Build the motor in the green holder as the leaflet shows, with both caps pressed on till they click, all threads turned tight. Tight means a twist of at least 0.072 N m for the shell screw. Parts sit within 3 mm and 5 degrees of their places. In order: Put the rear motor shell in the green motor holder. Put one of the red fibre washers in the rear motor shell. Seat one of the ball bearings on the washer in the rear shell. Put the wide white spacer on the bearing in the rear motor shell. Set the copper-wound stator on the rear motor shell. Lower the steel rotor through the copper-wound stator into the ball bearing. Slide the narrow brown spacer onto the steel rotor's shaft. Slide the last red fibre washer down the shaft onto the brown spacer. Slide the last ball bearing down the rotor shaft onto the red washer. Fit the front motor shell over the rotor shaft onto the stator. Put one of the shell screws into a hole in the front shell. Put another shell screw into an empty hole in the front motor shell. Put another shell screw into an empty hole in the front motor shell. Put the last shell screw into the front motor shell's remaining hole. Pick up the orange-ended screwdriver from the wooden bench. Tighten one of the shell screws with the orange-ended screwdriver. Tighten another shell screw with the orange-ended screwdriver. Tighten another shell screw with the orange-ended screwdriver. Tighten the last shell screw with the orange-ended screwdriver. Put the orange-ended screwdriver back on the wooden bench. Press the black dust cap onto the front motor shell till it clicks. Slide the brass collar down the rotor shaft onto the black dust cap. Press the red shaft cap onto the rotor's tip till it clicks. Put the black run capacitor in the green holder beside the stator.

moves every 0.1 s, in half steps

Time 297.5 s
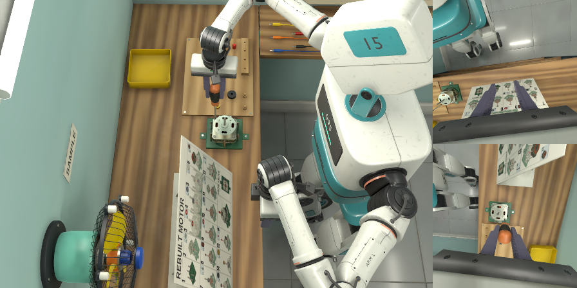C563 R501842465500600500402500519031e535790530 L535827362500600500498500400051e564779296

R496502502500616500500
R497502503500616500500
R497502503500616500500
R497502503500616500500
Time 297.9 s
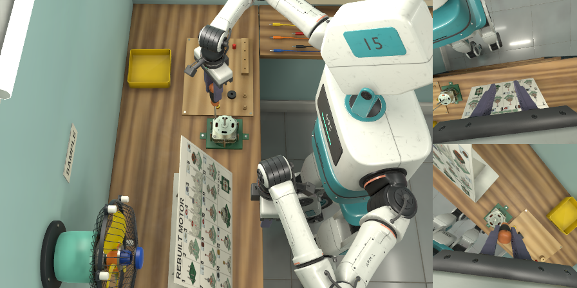C563 R500842466500600500452500588031e536789530 L535826363500600500498500400051e564779296

R499502504500614500500e506492505
R499502504500614500500
R502502504500616500500
R502502504500616500500
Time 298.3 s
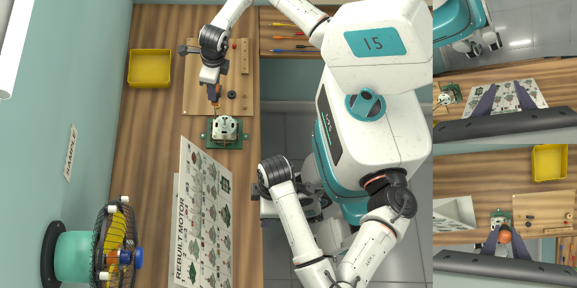C563 R500842467500600500535500594031e537788531 L535826363500600500498500400051e564779296

R502502504500616500500e508492507
R503502503500616500500
R504502501500614500500
R504502501500614500500
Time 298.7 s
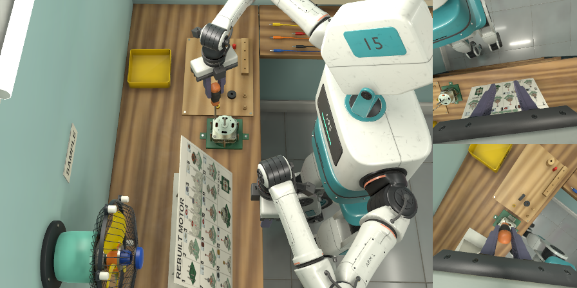C563 R501842467500600500594500534031e538787532 L535827362500600500498500400051e564779296

R504502501500608500500
R503502500500568500500
R500502500500524500500
hold
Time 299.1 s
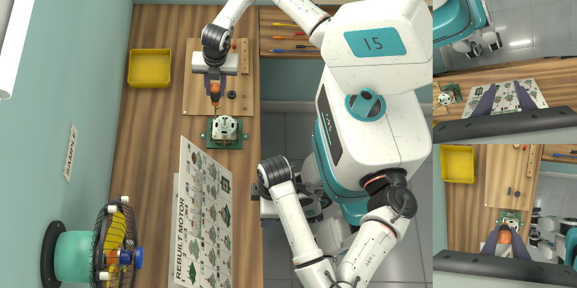C563 R502842467500600500600500493031e538786532 L535826362500600500498500400051e564779296

hold
R500496500500492500500
R498490499500480500500e500488497
R497490500500444500500
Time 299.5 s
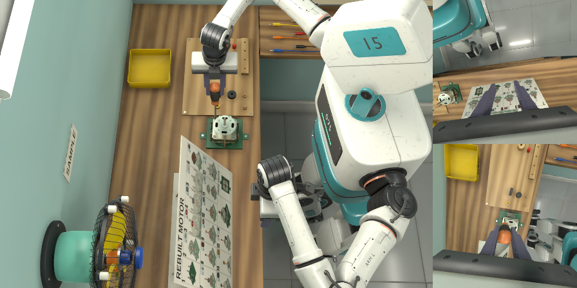C563 R501841467500600500600500505031e538785532 L535826363500600500498500400051e564779296

R496494499500406500500
R496498499500390500500
R497500497500386500500
R497500497499386502500
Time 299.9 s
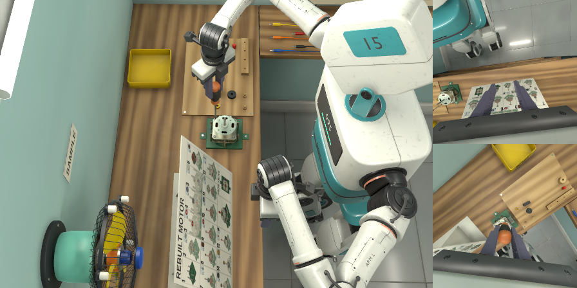C563 R501841467500600500564500576031e537787531 L535827363500600500498500400051e564779296

R495498496499386502500e498502499
R498500496500386500500
R500500494500386500500
R501500496500386500500
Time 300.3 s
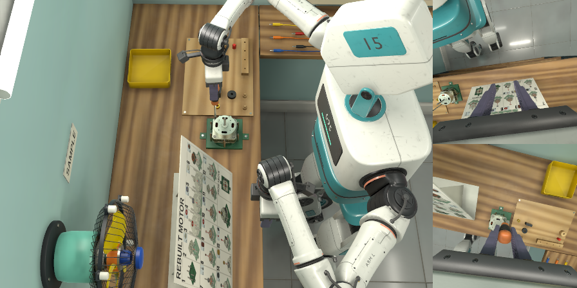C563 R500841466500600500495500600031e536788531 L535827362500600500498500400051e564779296

R501498496500386500500
R503500497500386500500e498502499
R503500497500386500500
R505500497500386500500
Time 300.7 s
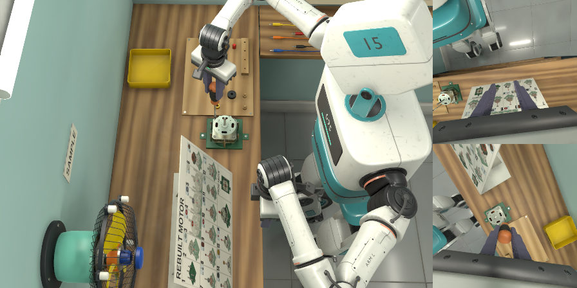C563 R501840465500600500415500553031e536789530 L535826362500600500498500400051e564779296

R505500497500386500500
R504500498500386500500e498504499
R504498501500386500500
R504498501501386498500
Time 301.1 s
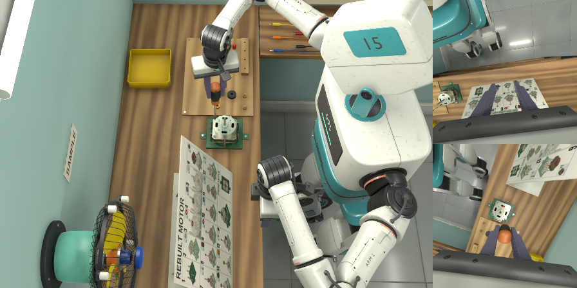C563 R502840465500600500405500470031e535790530 L535826362500600500498500400051e564779296

R503500503501386498500
R503500503500386500500e502502501
R503500503500386500500
R502504504500386500500
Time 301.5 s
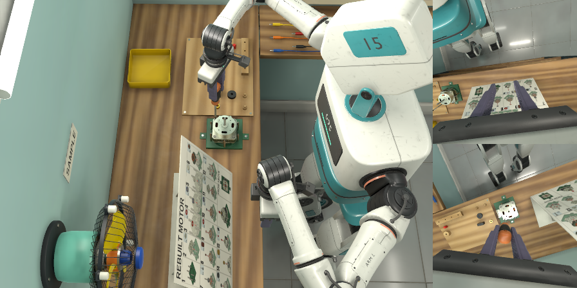C563 R503841465500600500461500408031e535792530 L535826363500600500498500400051e564779296

R502508504500394500500
R502508504500434500500
R502506501500484500500
R500504497500544500500e502492501
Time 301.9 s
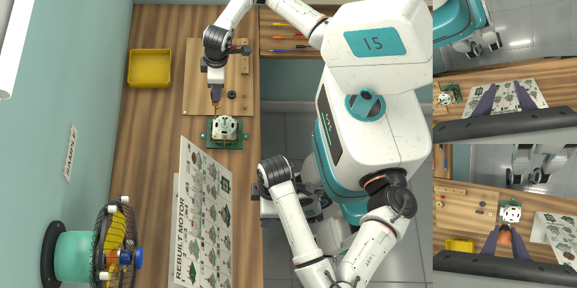C563 R503842466500600500493500400031e536793531 L535826363500600500498500400051e564779296

R498502496500590500500
R498502496500612500500
R497502497500616500500
R495502496500616500500
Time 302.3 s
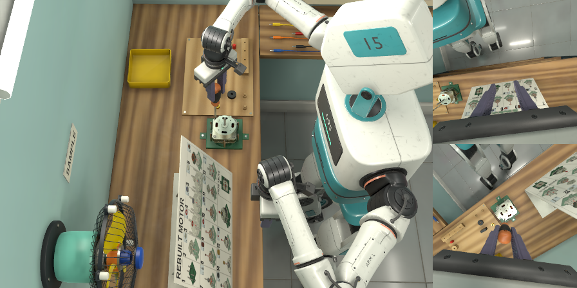C563 R502842465500600500422500438031e535792530 L535827362500600500498500400051e564779296

R495502496500614500500e500492500
R496502499500614500500
R496502499500616500500
R496502502500616500500
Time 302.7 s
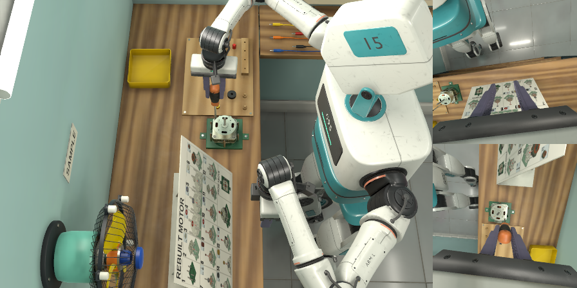C563 R501842465501600500400500508031e535791530 L535826362500600500498500400051e564779296

R496502502500616500500
R497502503499616502500e508492507
R497502503500616500500
R497502503500614500500
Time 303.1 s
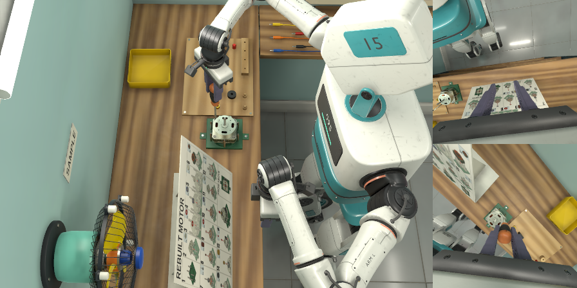C563 R500842466500600500452500587031e536789530 L535827362500600500498500400051e564779296

R497502503500614500500
R499502504500616500500e506492505
R500502506500616500500
R502502504500616500500
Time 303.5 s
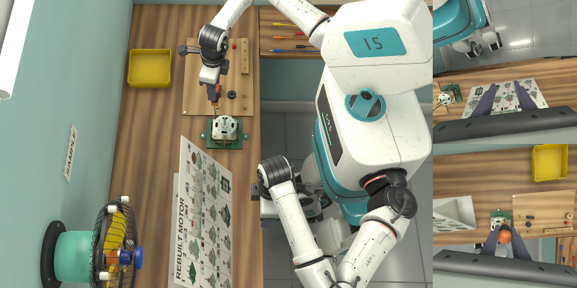C563 R500842467500600500535500594031e537788531 L535826362500600500498500400051e564779296

R503502503500616500500
R503502503500614500500
R503502503500614500500e506492505
R504502501500616500500
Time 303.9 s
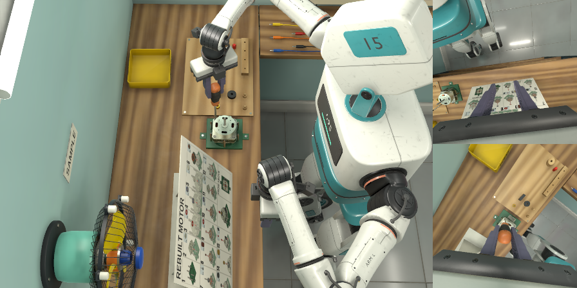C563 R501842467500600500594500534031e537787532 L535826363500600500498500400051e564779296

R504502501500608500500
R503502500500568500500
hold
hold
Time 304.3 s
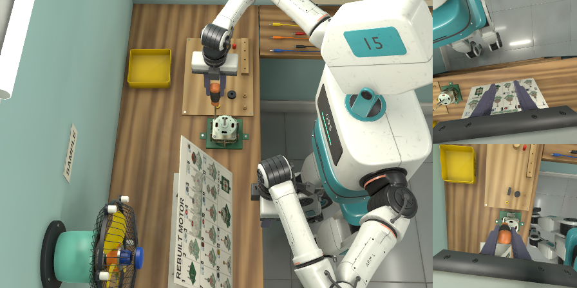C563 R502842467500600500600500493031e538787532 L535827362500600500498500400051e564779296

hold
R500496500500494500500
R500490500500480500500
R497490500500442500500
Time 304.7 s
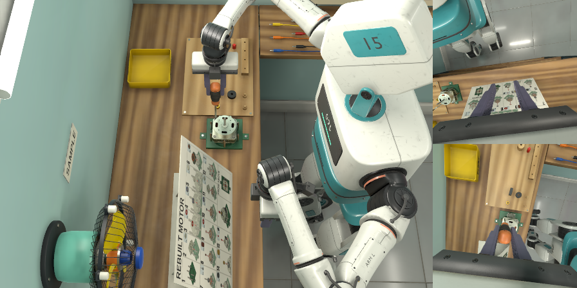C563 R502841467500600500600500505031e538787532 L535827363500600500498500400051e564779296

R496494499500406500500e498498499
R494498498500390500500
R495498496500386500500
R497500497500386500500
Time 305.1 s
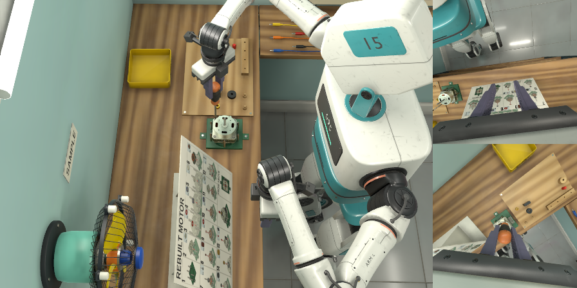C563 R501841467500600500564500577031e537787531 L535826362500600500498500400051e564779296

R497500497499386502500
R498500496499386502500e500502500
R501500496500386500500
R501498496500386500500
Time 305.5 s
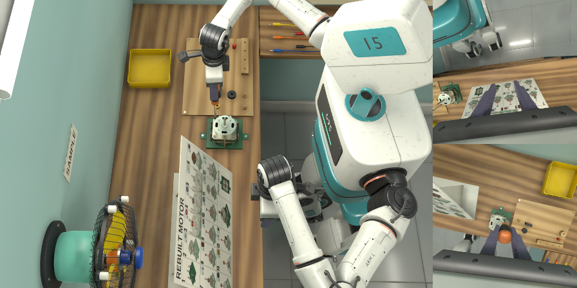C563 R500841466500600500484500599031e536788531 L535827362500600500498500400051e564779296

R501500496500386500500
R501500496500386500500
R504500495500386500500e498502499
R503498497500386500500
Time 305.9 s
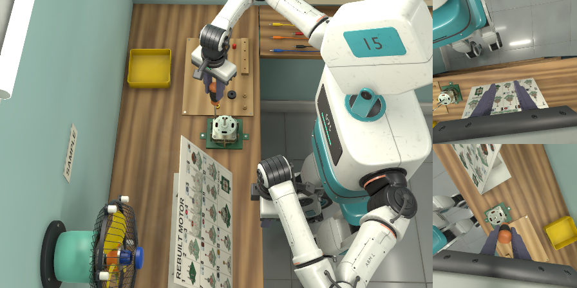C563 R501841465500600500415500552031e535790530 L535827362500600500498500400051e564779296

R504498498500386500500
R506500500501386498500
R506500500500386500500e500502500
R503500500500386500500
